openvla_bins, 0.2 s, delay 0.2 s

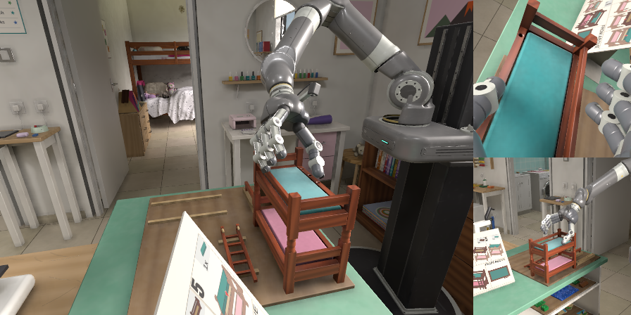R 124 11 547, 6 87 -50, -85 -22 -48, 110, tips 0 -69 176, 30 65 178, 0 65 178, -30 57 178. Base. Camera 438, -2 -93 -36

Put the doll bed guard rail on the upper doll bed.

123 116 130 127 130 128 185 128 128 128 128 128 128 128 128 128 128 128 128 128 128 128
